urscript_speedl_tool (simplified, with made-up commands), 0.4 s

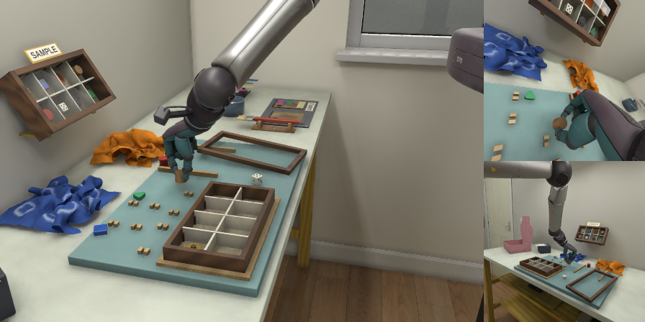R -138 426 890, 0 100 0, -66 0 75, 11, tips 15 27 124, 15 62 125, 7 43 68, -10 40 60, -21 39 55. Base. Camera 1309, 0 41 91, 100 1 0

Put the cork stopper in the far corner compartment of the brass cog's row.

speedl(in_tool([-0.042, -0.199, -0.050, 0.00, 0.01, 0.07]), a=5)
rq_move(255)
set_thumb([0.000, 0.000, 0.000])
set_index([0.000, 0.000, 0.000])
set_middle([0.000, 0.003, -0.010])
set_ring([-0.002, 0.004, -0.008])
set_little([0.000, 0.003, -0.003])
set_base([0.000, 0.000, 0.000])
